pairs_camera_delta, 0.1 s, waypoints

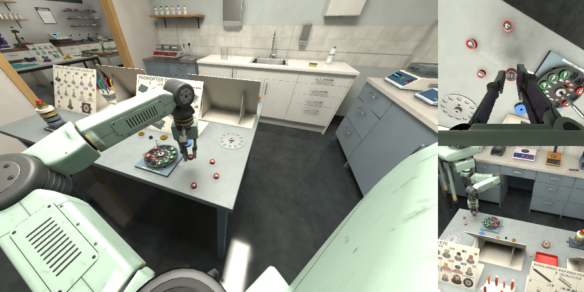R -116 33 586, 0 76 65, -100 7 -7, 22. Base. Head -34 40. Camera 492, 0 -76 -64

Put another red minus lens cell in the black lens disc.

position x=-82 y=-25 z=-17 rotation rx=+0.0 ry=-11.9 rz=-10.0 grip=-22 | base forward=+0 left=+0 turn_left=+0.0 | head pan=+0.5 tilt=-0.1
